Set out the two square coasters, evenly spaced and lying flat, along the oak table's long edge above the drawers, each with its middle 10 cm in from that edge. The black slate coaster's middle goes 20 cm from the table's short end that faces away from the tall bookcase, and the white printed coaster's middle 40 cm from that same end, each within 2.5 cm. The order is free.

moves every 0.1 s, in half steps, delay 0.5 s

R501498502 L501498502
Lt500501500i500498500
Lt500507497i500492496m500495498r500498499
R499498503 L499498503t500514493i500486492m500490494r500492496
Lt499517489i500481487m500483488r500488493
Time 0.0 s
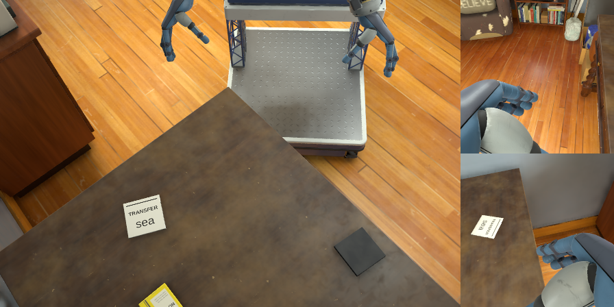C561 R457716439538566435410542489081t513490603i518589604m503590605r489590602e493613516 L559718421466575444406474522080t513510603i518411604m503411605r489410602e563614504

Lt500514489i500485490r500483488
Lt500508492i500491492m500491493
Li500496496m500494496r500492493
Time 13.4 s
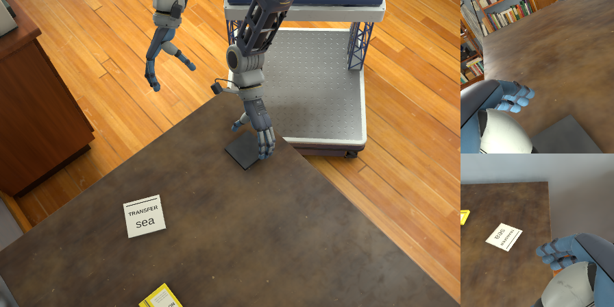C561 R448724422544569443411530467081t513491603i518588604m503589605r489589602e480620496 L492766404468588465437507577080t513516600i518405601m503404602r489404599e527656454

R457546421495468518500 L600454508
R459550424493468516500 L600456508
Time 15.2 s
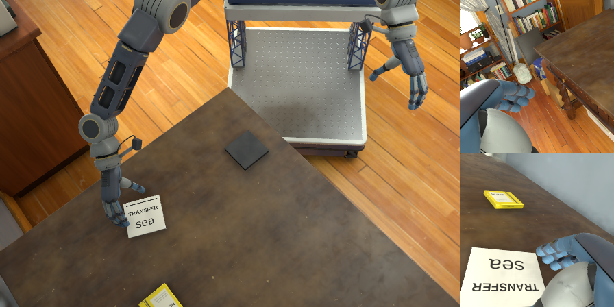C561 R416776365545585474467489406081t513491603i518588604m503589605r489589602e446696454 L573727409468588465436507577080t513516600i518405601m503404602r489404599e574619487

hold
hold
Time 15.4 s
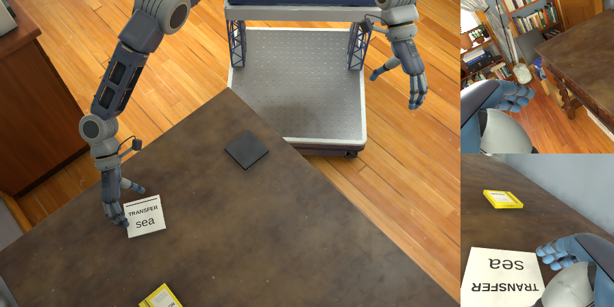C561 R417776365545585474467489406081t513491603i518588604m503589605r489589602e446696454 L573727409468588465436507577080t513516600i518405601m503404602r489404599e574619487

R501500502
R502502499
R502502499
R502504499
R501506502
R501508502
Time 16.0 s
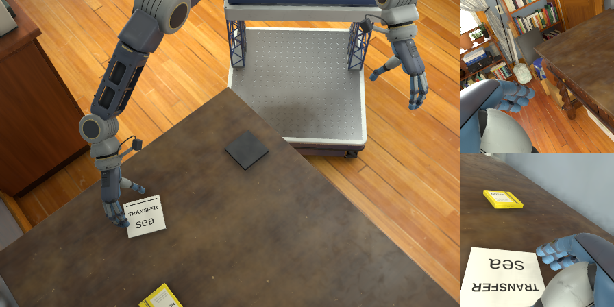C561 R417776365545585474467489406081t513491603i518588604m503589605r489589602e446696454 L573727409468588465436507576080t513516600i518405601m503404602r489404599e574619487

R501508502
R501508502
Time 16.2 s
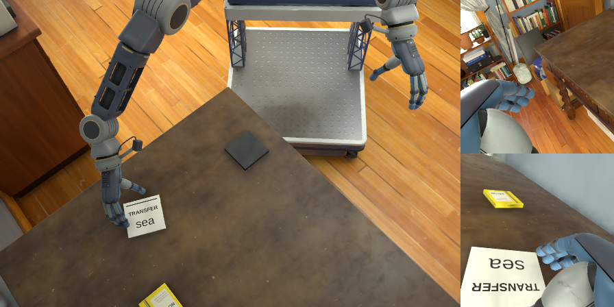C561 R417777365545585474467489406081t513491603i518588604m503589605r489589602e446697454 L573727409468588465436507576080t513516600i518405601m503404602r489404599e574619487

R501508502
R501512502
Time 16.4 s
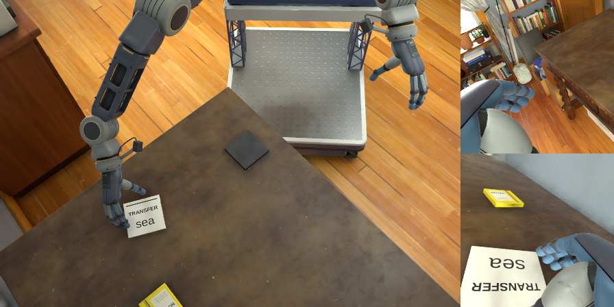C561 R417777365545585474467489406081t513491603i518588604m503589605r489589602e446697454 L573727409468588465436507576080t513516600i518405601m503404602r489404599e574619487

R502496503
R504496502
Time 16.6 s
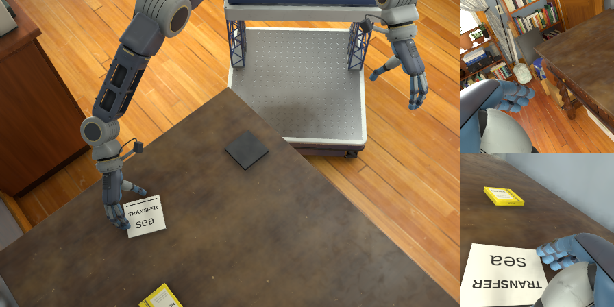C561 R417778365545585474467489406081t513491603i518588604m503589605r489589602e446698454 L573727409468588465436507576080t513516600i518405601m503404602r489404599e574619487

Rt498500500
hold
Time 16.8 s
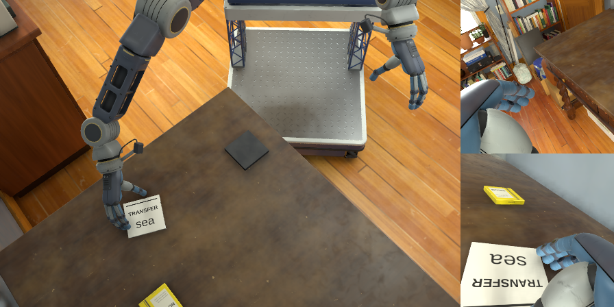C561 R417779365545585474467489406081t513490603i518588604m503589605r489589602e446699454 L573727409468588465436507576080t513516600i518405601m503404602r489404599e574619487

hold
hold
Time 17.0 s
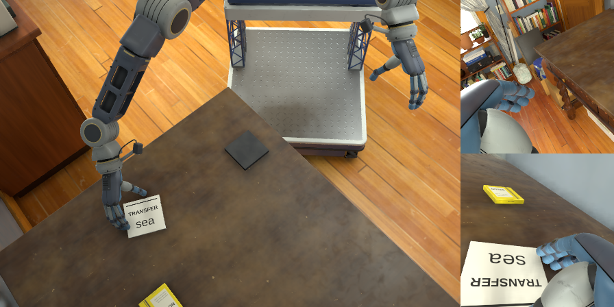C561 R416779365545586475467489406081t515490603i518588604m503589605r490589602e446700454 L573727409468588465436507576080t513516600i518405601m503404602r489404599e574619487

hold
hold
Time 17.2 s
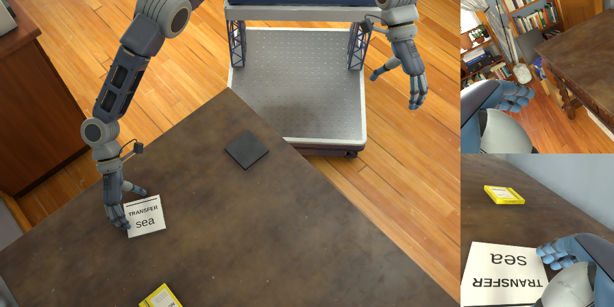C561 R417779365545586474467489406081t513490603i518588604m503589605r490589602e446699454 L573727409468588465436507576080t513516600i518405601m503404602r489404599e574619487

R509500499t499501500
R517500497501498502500
R528500496
R537500498498496501500
R550500501498494501500
R563502503500492500500
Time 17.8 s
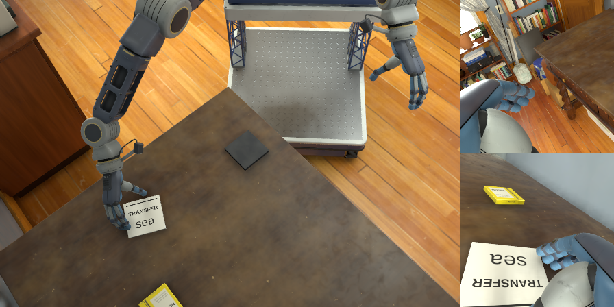C561 R417779365545585474467489406081t513490603i518588604m503589605r490589602e446699454 L573727409468588465436507576080t513516600i518405601m503404602r489404599e574619487

R576502504500490500500t500502500
R584502506498488501500t500503500
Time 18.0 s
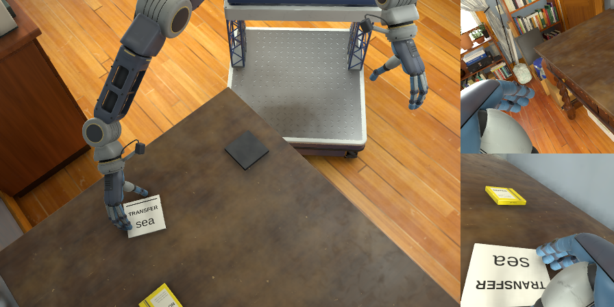C561 R418779364545586475468489406081t513490603i518588604m503589605r489589602e446699453 L573727409468588465436507576080t513516600i518405601m503404602r489404599e574619487

R589502506498488501500t500504500
R589502506501490502500t500504501e529470489
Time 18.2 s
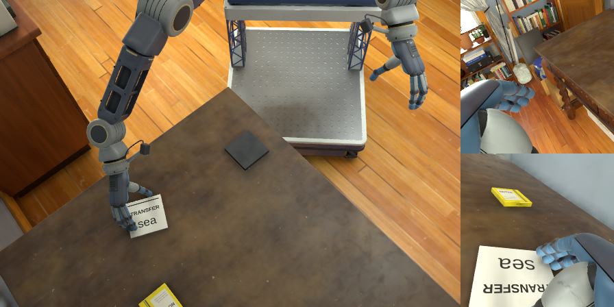C561 R422779364545586475469489406081t512490603i518588604m503589605r489589602e448696453 L573727409468588465436507576080t513516600i518405601m503404602r489404599e574619487

R591502506501488502500e532474487
R590502505498488501500
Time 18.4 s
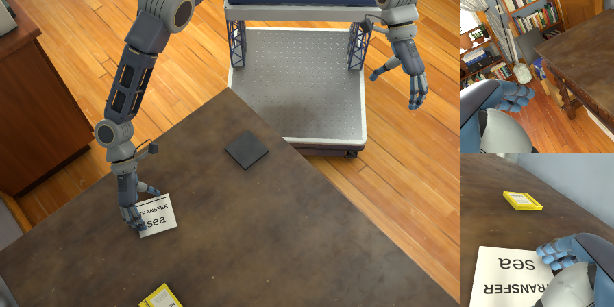C561 R428779364545586477472489405081t512490603i518588604m503589605r489589602e449693452 L573727409468588465436507576080t513516600i518405601m503404602r489404599e574619487

R590502505500488500500
R589504506500488500500t499502500
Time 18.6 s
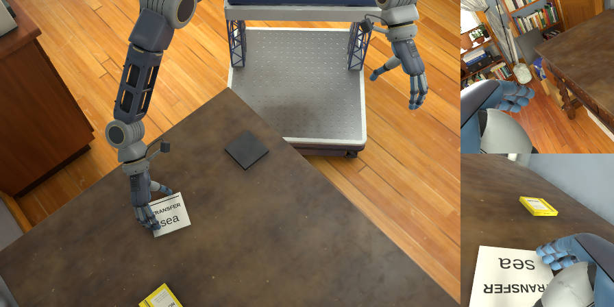C561 R437779364546586479476489404081t513491603i518588604m503589605r489589602e451689451 L573727409468588465436507576080t513516600i518405601m503404602r489404599e574619487

R589504506498488501500
R590504507498490501500
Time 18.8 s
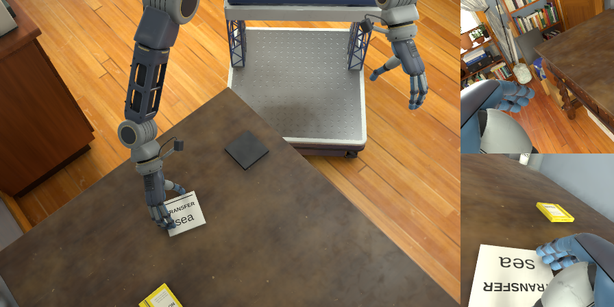C561 R446779365546586481480490403081t513493603i518588604m503589605r489589602e454685450 L573727409468588465436507576080t513516600i518405601m503404602r489404599e574619487

R591504506499490498500
R591504506499488498500
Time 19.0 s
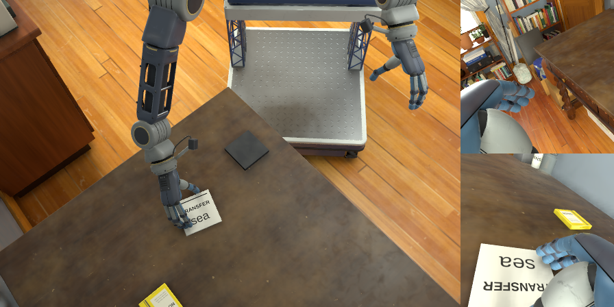C561 R455779365547587483484489402081t514493604i518588604m503589605r489589602e457683449 L573727409468588465436507576080t513516600i518405601m503404602r489404599e574619487

R590504505500488500500
R590504505500488500500t498502501
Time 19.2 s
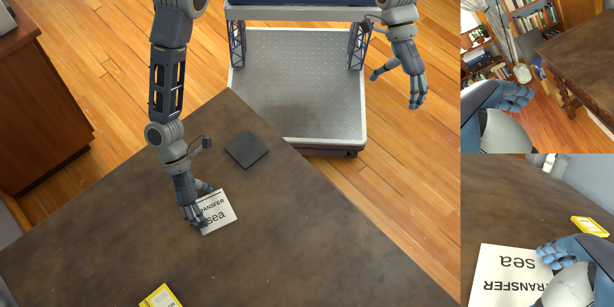C561 R465779365547587486489490401081t514494604i518588604m503589605r489589602e460681448 L573727409468588465436507576080t513516600i518405601m503404602r489404599e574619487

R591504506498488501500
R590504507498490501500
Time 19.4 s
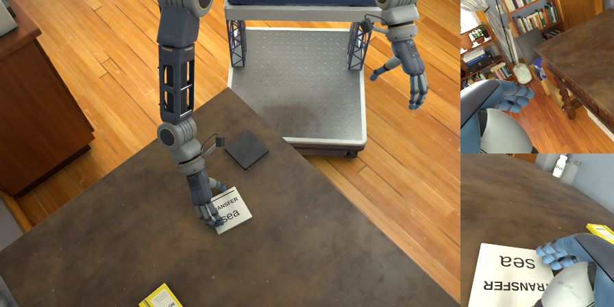C561 R474779366547587487493490401081t514494603i518588604m503589605r489589602e463679447 L573727409468588465436507576080t513516600i518405601m503404602r489404599e574619487

R580504507499490498500
R567506505499492498500t500503500
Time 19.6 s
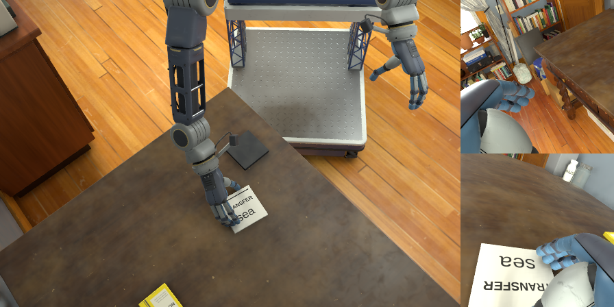C561 R483779366549587489497490401081t513494603i518588604m503589605r489589602e466678446 L573727409468588465436507576080t513516600i518405601m503404602r489404599e574619487

R553506505497494499500t500502500
R543504504497496499500t500503500
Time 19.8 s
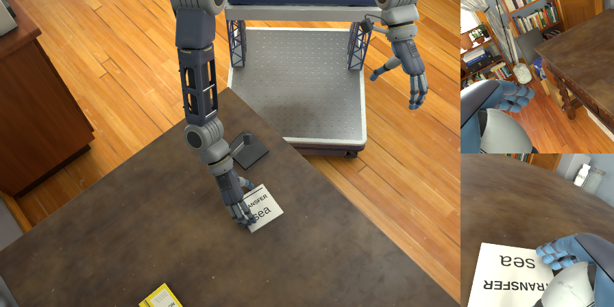C561 R493779367549587492501490401081t513493603i518588604m503589605r489589602e470677445 L573727409468588465436507576080t513516600i518405601m503404602r489404599e574619487

R533504503499496498500t500503501
R523504502
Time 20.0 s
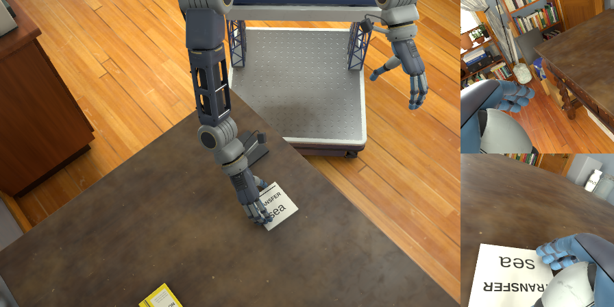C561 R502779367548587494505490401081t512492603i518588604m503589605r489589602e474677444 L573727409468588465436507576080t513516600i518405601m503404602r489404599e574619487

R514504503
hold
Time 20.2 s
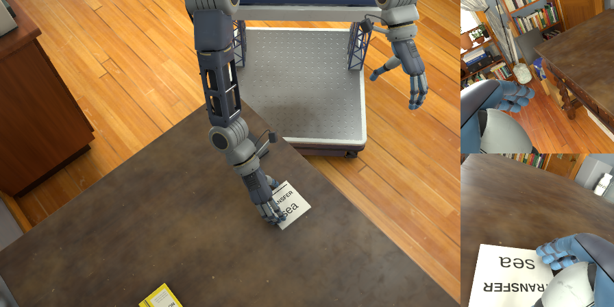C561 R509779367549587496509490401081t512492603i518588604m503589605r489589602e477677443 L573727409468588465436507576080t513516600i518405601m503404602r489404599e574619487

hold
hold
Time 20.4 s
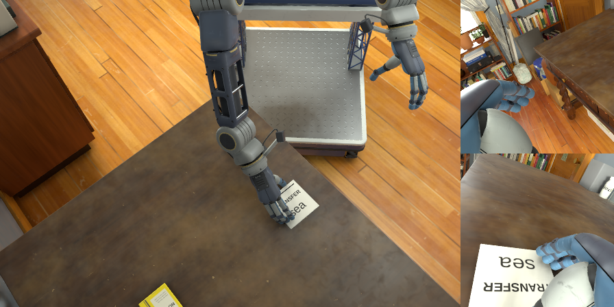C561 R513779368549587496511490401081t513493603i518588604m503589605r489589602e479677442 L573727409468588465436507576080t513516600i518405601m503404602r489404599e574619487

Rt500502500
hold
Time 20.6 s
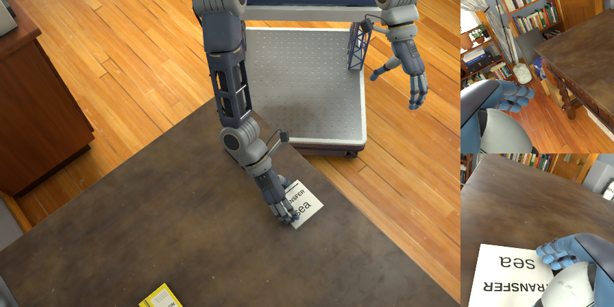C561 R515779368550587497512490401081t513493603i518588604m503589605r489589602e480677442 L573727409468588465436507576080t513516600i518405601m503404602r489404599e574619487

hold
R504504502498500501500
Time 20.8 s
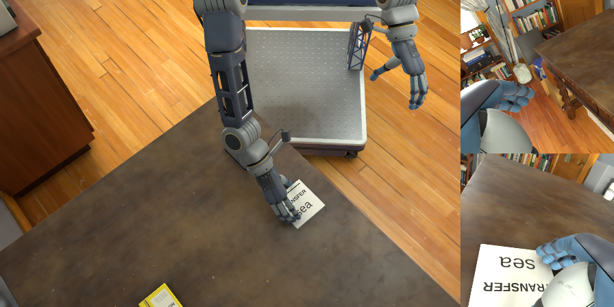C561 R516779368550587497512490401081t513493603i518588604m503589605r489589602e480677442 L573727409468588465436507576080t513516600i518405601m503404602r489404599e574619487

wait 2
R497492502t500504501i500498501m500497500r500497500
R490476504t500501500i500501500m500501500r500501500
R490454504t500498500
R493438507t500495500
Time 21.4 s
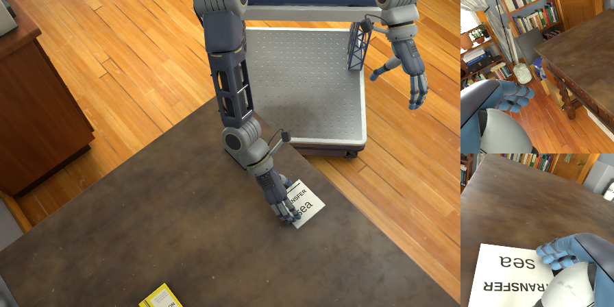C561 R516779368549587497512490401081t513493603i518588604m503589605r489589602e481677442 L573727409468588465436507576080t513516600i518405601m503404602r489404599e574619487

R490420518t500495500
R481408531
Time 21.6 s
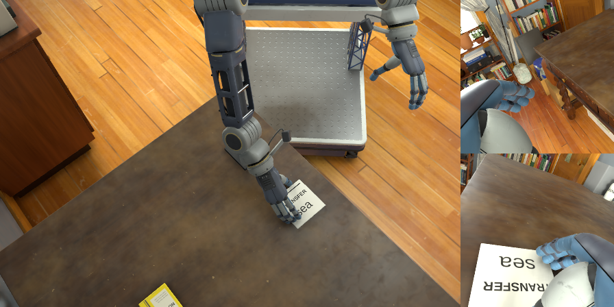C561 R516779368549587497512490401081t513493603i518588604m503589605r489589602e481677442 L573727409468588465436507576080t513516600i518405601m503404602r489404599e574619487

R472410546
R467420556
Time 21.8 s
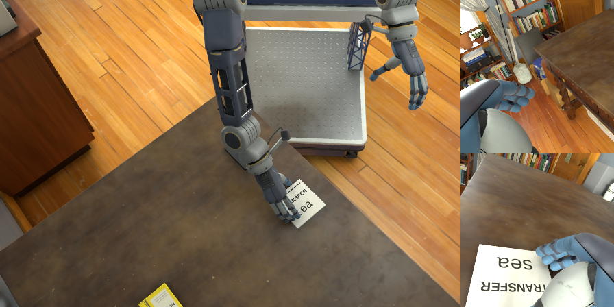C561 R515777368549587497512490401080t513495604i518588605m503588605r489588602e480675442 L573727409468588465436507576080t513516600i518405601m503404602r489404599e574619487

R466436555
R472452549
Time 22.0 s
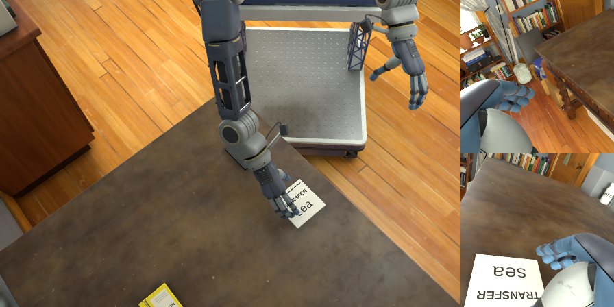C561 R514771368549587496512489401081t513492604i518589604m503590605r489590602e480670444 L573727409468588465436507576080t513516600i518405601m503404602r489404599e574619487

R477468538
R484478527
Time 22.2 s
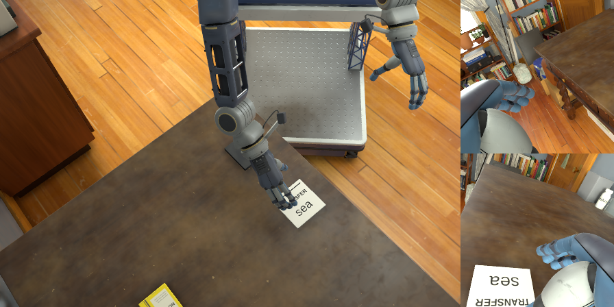C561 R513761372549587496512489401081t513489603i518589604m503590605r489590602e479661449 L573727409468588465436507576080t513516600i518405601m503404602r489404599e574619487

R491488515
hold
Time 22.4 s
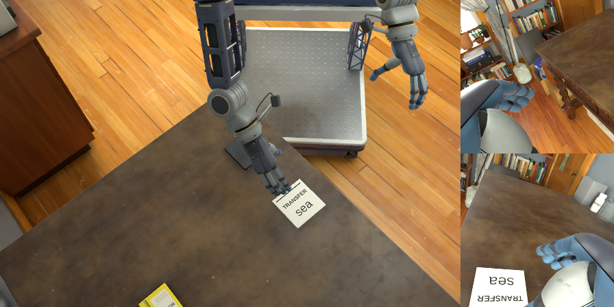C561 R509752377549587496511489401081t513489603i518589604m503590605r489590602e478652455 L573727409468588465436507576080t513516600i518405601m503404602r489404599e574619487

hold
hold
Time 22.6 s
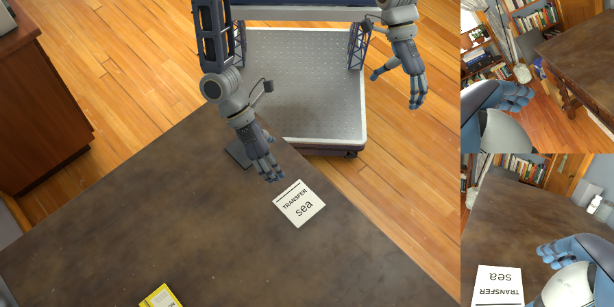C561 R506747383549587496511489401081t513489603i518589604m503590605r489590602e477646460 L573727409468588465436507576080t513516600i518405601m503404602r489404599e574619487

hold
hold
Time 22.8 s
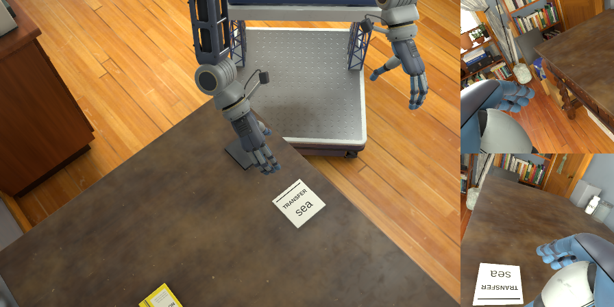C561 R504744386549587496511489401081t513489603i518589604m503590605r489590602e476644462 L573727409468588465436507576080t513516600i518405601m503404602r489404599e574619487

R502498503
hold
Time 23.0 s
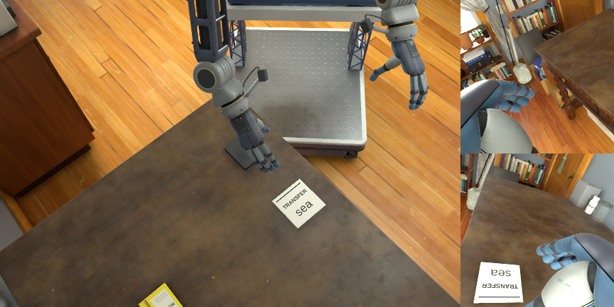C561 R503744386549587496512489401081t513489603i518589604m503590605r489590602e476643463 L573727409468588465436507576080t513516600i518405601m503404602r489404599e574619487

R499496503
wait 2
R501498502
hold
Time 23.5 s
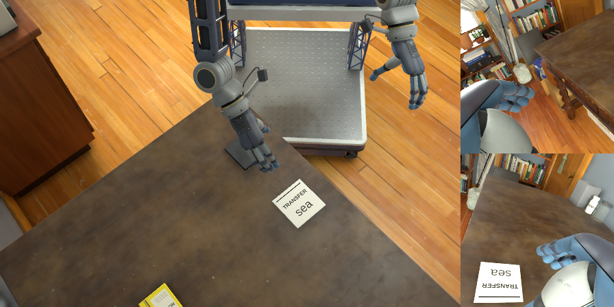C561 R503744386549587496512489401081t513489603i518589604m503590605r489590602e476643463 L573727409468588465436507576080t513516600i518405601m503404602r489404599e574619487

hold
hold
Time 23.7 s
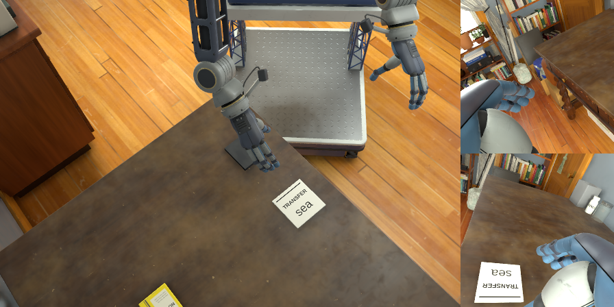C561 R503744386549587496512489401081t513489603i518589604m503590605r489590602e476643463 L573727409468588465436507576080t513516600i518405601m503404602r489404599e574619487

hold
hold
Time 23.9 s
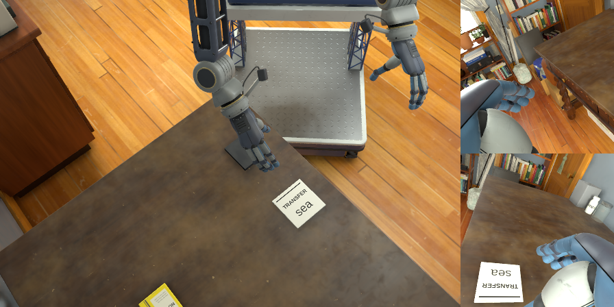C561 R503744386549587496512489401081t513489603i518589604m503590605r489590602e476643463 L573727409468588465436507576080t513516600i518405601m503404602r489404599e574619487

hold
hold
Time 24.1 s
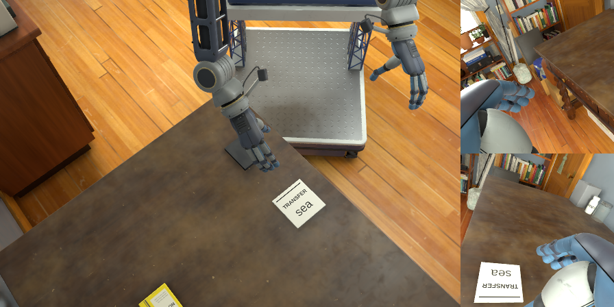C561 R503744386549587496512489401081t513489603i518589604m503590605r489590602e476643463 L573727409468588465436507576080t513516600i518405601m503404602r489404599e574619487

hold
hold
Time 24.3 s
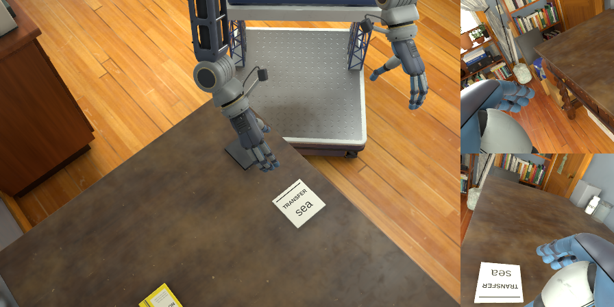C561 R503744386549587496512489401081t513489603i518589604m503590605r489590602e476643463 L573727409468588465436507576080t513516600i518405601m503404602r489404599e574619487

hold
hold
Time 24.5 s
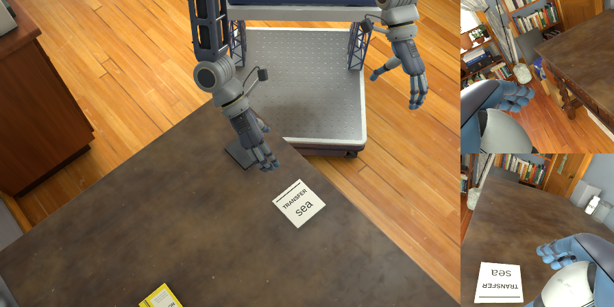C561 R503744386549587496512489401081t513489603i518589604m503590605r489590602e476643463 L573727409468588465436507576080t513516600i518405601m503404602r489404599e574619487

done
